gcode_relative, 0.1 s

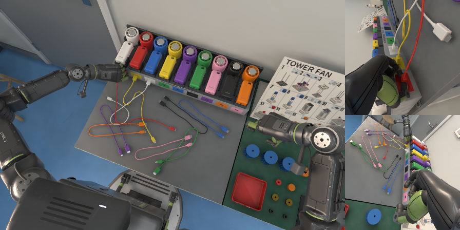R 428 -350 221, 1 0 -100, 28 96 1, 26, tips 16 19 106, 16 75 108, 6 44 74, -10 40 66, -21 39 60. L 573 256 33, 73 -4 -68, 2 100 -4, 5, tips 18 -32 107, 19 -60 109, 7 -45 63, -10 -43 56, -22 -42 51. Base. Camera 167 -133 951, 30 10 -95, 35 -94 1

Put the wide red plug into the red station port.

T2 G91 G1 X-1.1 Y0.4 Z0.3 A0.0 B0.0 C0.0 S0.0
T2 M100 (thumb) -1.6 7.6 4.5
T2 M100 (index) -1.9 -6.9 5.4
